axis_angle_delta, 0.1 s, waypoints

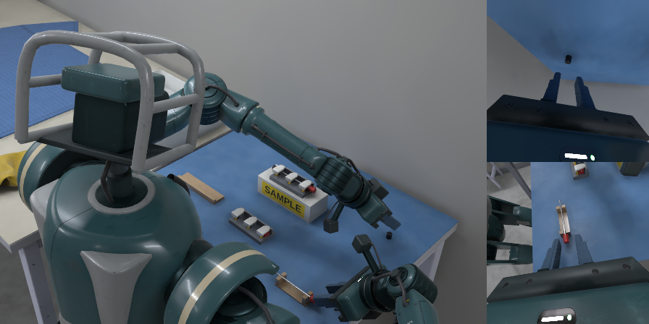R 306 -211 47, 0 74 -67, 100 1 1, 28. L 567 -169 53, 64 -30 -70, 43 90 0, 28. Base. Camera -354 -643 903, 57 57 -58, 71 -70 2

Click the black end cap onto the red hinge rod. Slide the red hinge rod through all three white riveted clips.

right position: -0.6 0.9 -1.7; rotation: 0.06 0.19 0.98 0.3
left position: -0.1 -0.7 -2.5; rotation: 0.31 0.60 0.74 0.5
